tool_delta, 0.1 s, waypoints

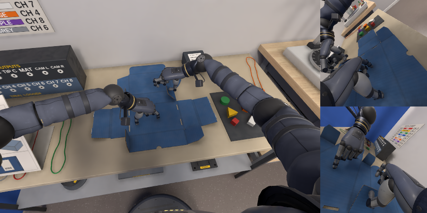R 14 557 510, -34 94 2, -94 -34 3, 29, tips 16 16 107, 16 77 108, 6 44 74, -10 40 66, -21 39 59. L -56 599 362, 0 100 0, -95 0 -31, 55, tips 15 0 125, 15 -95 126, 6 -44 71, -10 -40 62, -21 -39 57. Camera 616, 0 81 59, 100 0 0

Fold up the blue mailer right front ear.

R502481457500500500500t500500500i500500500m500500501r500500500l500500500 L501503506501500500510t500509498i500499500m500500503r500500502l500500502
